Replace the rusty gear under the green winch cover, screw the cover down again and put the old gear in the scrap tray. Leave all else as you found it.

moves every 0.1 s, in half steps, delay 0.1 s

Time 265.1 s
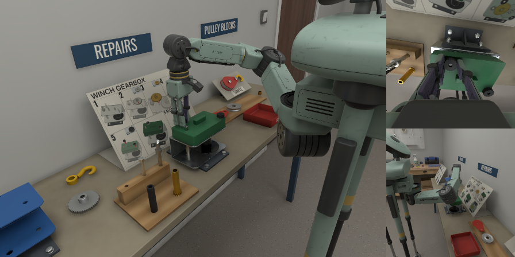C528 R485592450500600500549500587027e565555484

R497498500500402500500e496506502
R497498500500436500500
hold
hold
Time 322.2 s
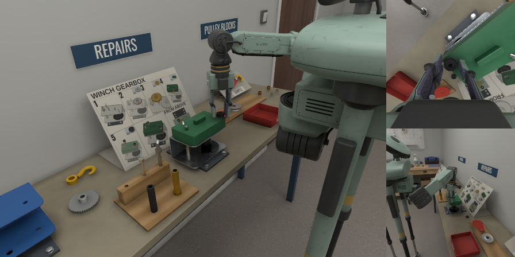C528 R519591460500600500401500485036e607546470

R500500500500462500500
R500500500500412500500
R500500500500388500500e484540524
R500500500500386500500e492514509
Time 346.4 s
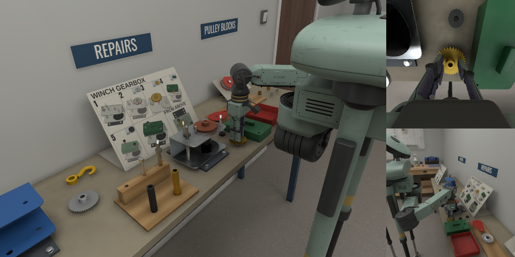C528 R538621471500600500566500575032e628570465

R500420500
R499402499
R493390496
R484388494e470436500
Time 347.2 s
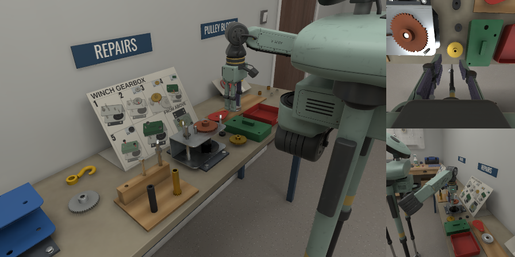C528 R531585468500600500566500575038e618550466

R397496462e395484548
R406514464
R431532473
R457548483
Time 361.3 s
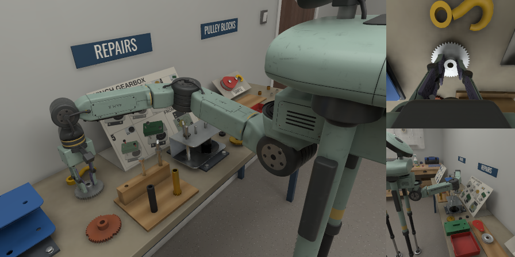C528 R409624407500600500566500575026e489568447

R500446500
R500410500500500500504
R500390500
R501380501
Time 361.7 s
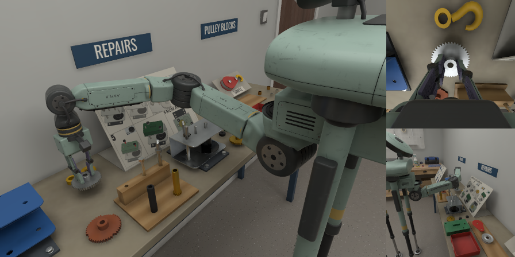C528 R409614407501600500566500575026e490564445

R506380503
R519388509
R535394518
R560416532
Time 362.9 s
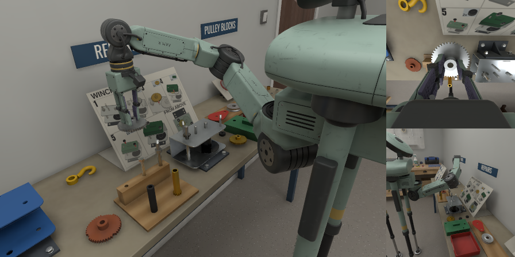C528 R450577429499600500566500575026e524548462

R602498554e608510527
R605498554e620494513
R605498554e621496506
R605498554e623494495
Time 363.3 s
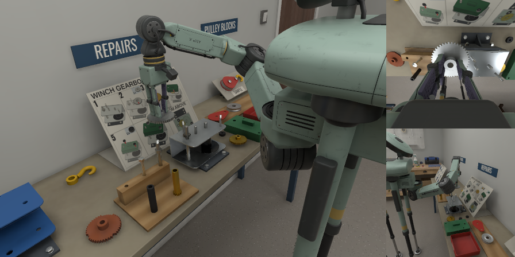C528 R471577440500600500566500576026e547549468

R602500554e622496486
R601502553e615504482
R595504550e609498471
R582512544e595506472
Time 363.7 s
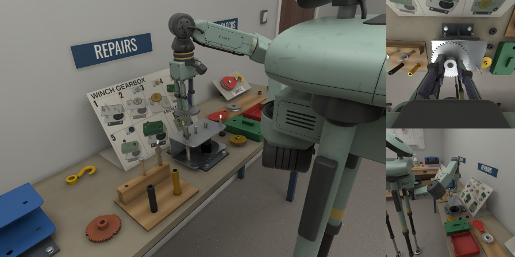C528 R492577451500600500566500576026e572549466

R567520536e574518480
R542526522e550510483
R523530513e537492480
R510518504e519486485
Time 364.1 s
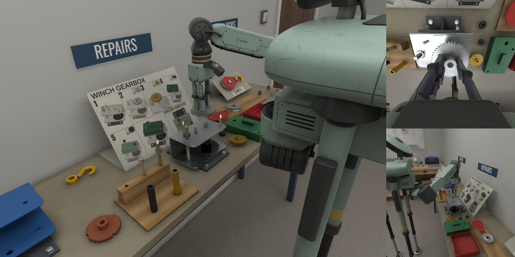C528 R504581457500600500566500575026e589551462

hold
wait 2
R501498499
R504502498
R504504498
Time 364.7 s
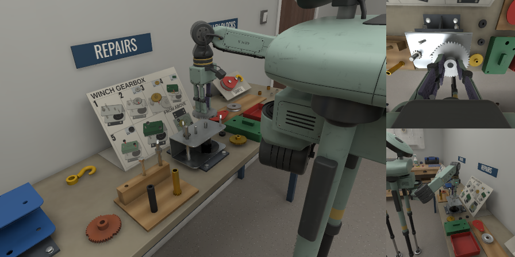C528 R505584458500600500566500575026e591550460

R501506499
R501508499
R500510500
R500510500
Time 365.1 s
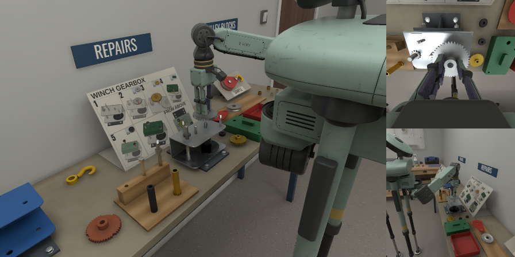C528 R505586458500600500566500575026e592551460

R500510500
R500508500
R500508500
R500508500
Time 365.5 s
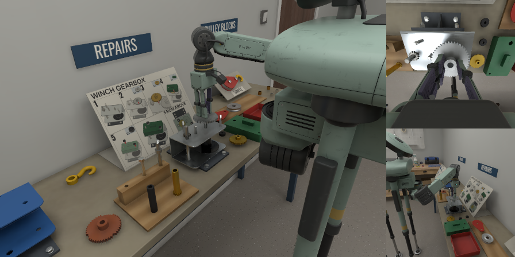C528 R505588458500600500566500575026e592552460

R500510500
R501510499
R501510499
R500508500
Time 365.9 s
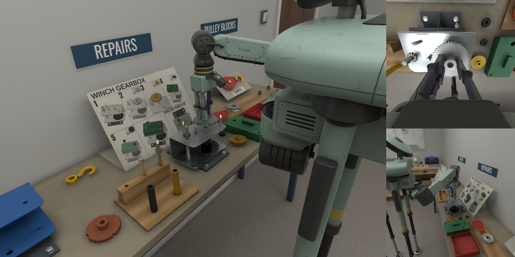C528 R505591458500600500566500575026e593553461

R500508500
R500510500
R500516500
R500520500
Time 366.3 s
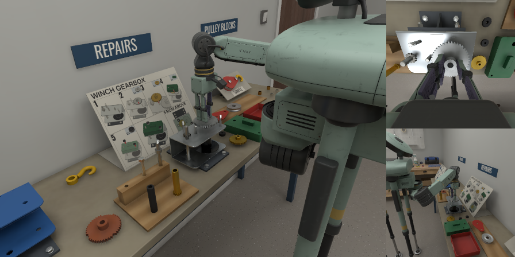C528 R506592457500600500566500575026e593554461

R499498501
hold
hold
hold
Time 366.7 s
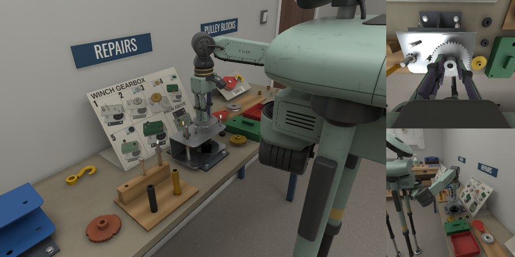C528 R505592458500600500566500575026e592554461

hold
hold
R501496501
R501492501
R500488503
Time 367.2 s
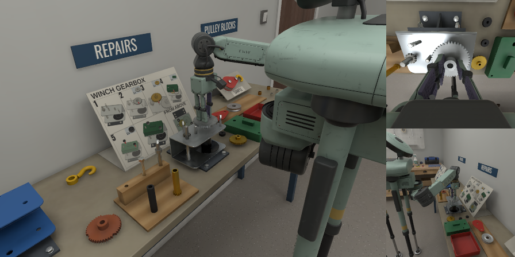C528 R505592458500600500566500575026e593554461

hold
R497498503
R499504501
R500508500
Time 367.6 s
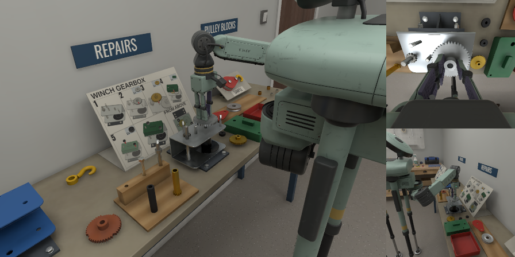C528 R505591458500600500566500575026e592554461

R500508500
R500510500
R500512500
R500512500
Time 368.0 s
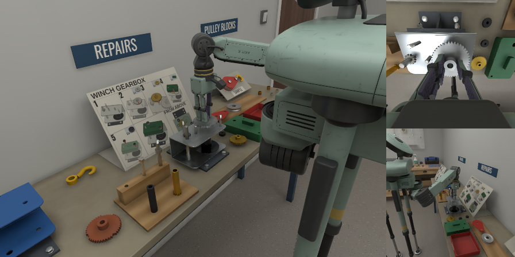C528 R505593458500600500566500575026e592555461

R500508500
R500508500
R500510500
R500508500
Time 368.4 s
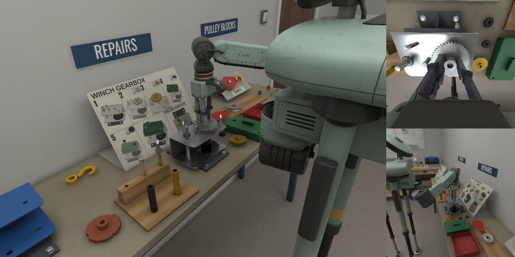C528 R505596458500600500566500575026e593556462

R500508500
R500506500
hold
hold
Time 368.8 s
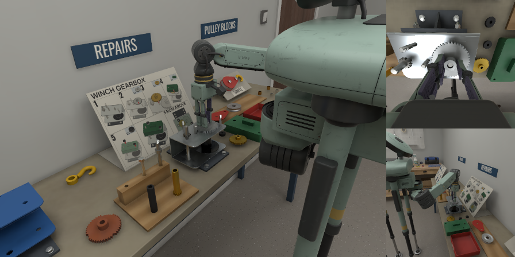C528 R505598458500600500566500575026e593557462

R500502500500500500512
R500500500
hold
R500494500
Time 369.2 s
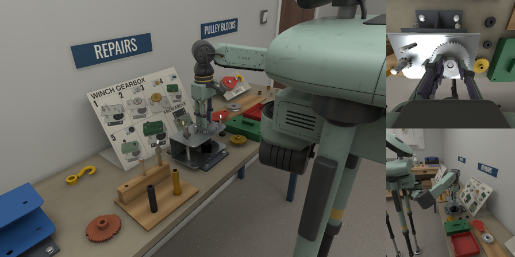C528 R505598458500600500566500575036e593557462

R500474500
R501450501500500500493
R506436503e499468489
R517436508500502500500e506470484
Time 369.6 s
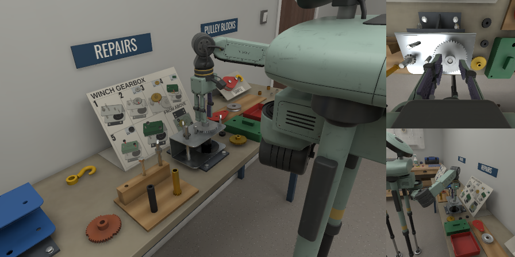C528 R505593458500600500566500575037e592555461

R545448519500504500500e531488477
R575464530500504500500e561492458
R594486536500504500500e582494442
R600504538500506500500e579512445
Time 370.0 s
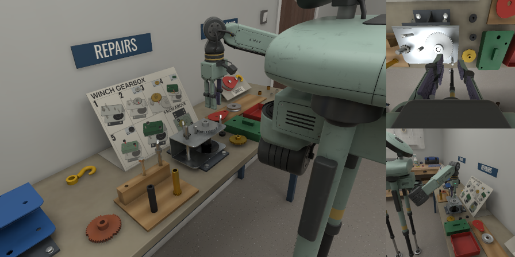C528 R517581463500600500567500574032e599551456

R591534536499506499500e575522446
R580562531500504497500e566522447
R558586522e553534462
R535596512501502499500e539550481
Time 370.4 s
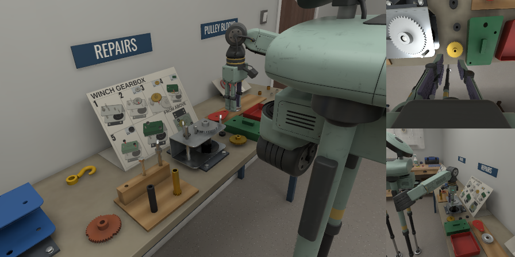C528 R535590470500600500570500571032e615555444

R516592506e524550494
R506580503e515540498
R500562500e511530499
R500546500
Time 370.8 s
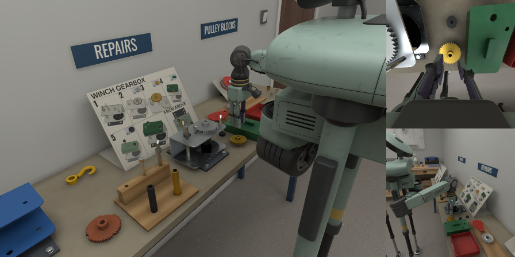C528 R538608471500600500570500571032e621564442

R500526500
hold
hold
hold
R500514500
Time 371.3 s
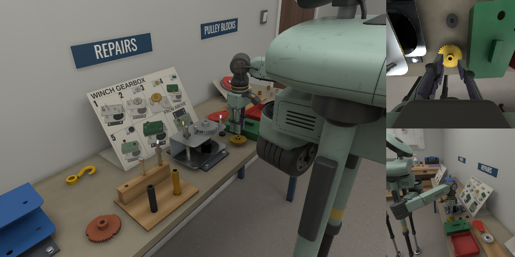C528 R538613471500600500570500571032e622567442

R499528499
R499534499
R499532499
R501524499
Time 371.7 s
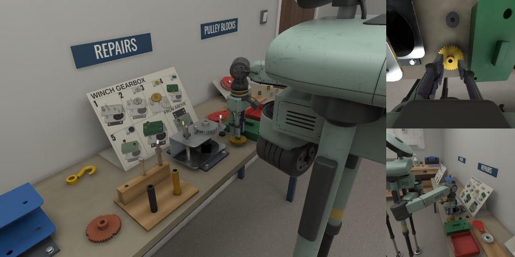C528 R538618471501600500570500571032e622570442

R501516499500500500482
R500508500
R500504500
R500502500
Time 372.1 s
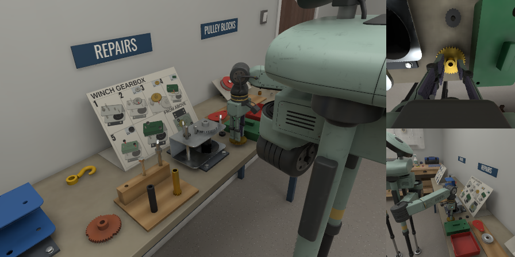C528 R538621471501600500570500571028e623572442

hold
hold
R500478500
R500450500500500500504
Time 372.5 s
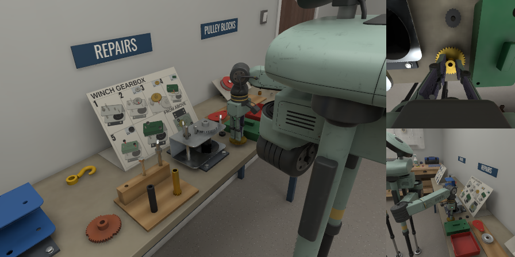C528 R538621471500600500570500571020e623572442

R500420500
R500402500
R500392500e487444496
R496388499e480438498
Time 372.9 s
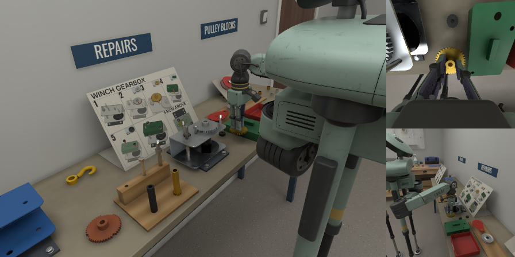C528 R538607471500600500570500571020e621565442

R485392492e475438501
R472398486e468440506
R455412476e457440512
R434430465e445458531
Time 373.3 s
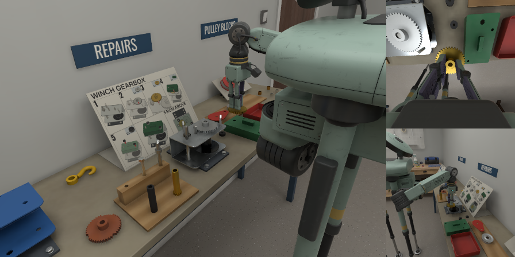C528 R536587470500600500570500571020e616552442

R418462456e435484552
R409484451e427496561
R405496447e421494555
R405500447e421480540
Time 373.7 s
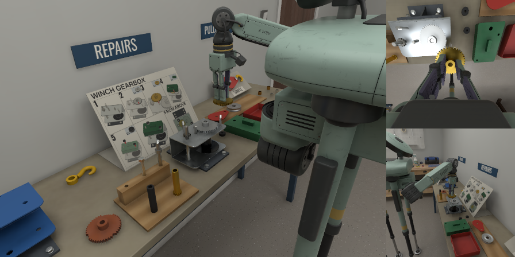C528 R519575461501600500570499571020e602546451

R412510451e424484534
R421518456e426502538
R442532469e445516534
R464542481e473518521
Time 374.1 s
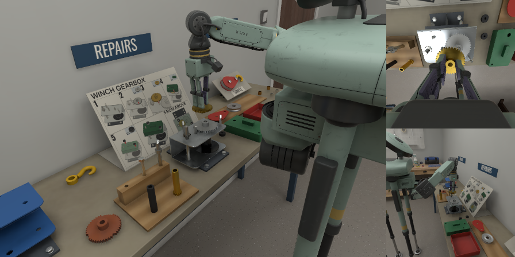C528 R503576451501600500570499571020e585544459

R484544491e495516512
R496538496
R501520501
R501506501
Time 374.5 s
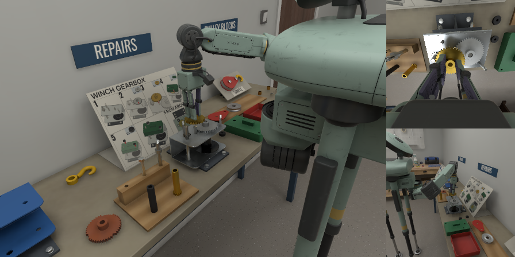C528 R496585447501600500570499571020e581547463

hold
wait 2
R501500499
R501504499
R500508500
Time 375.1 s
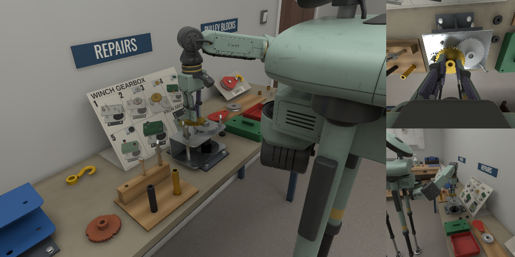C528 R496587447500600500570500571020e582548463

R500510500
R500512500
R501512499
R500512500499500501500
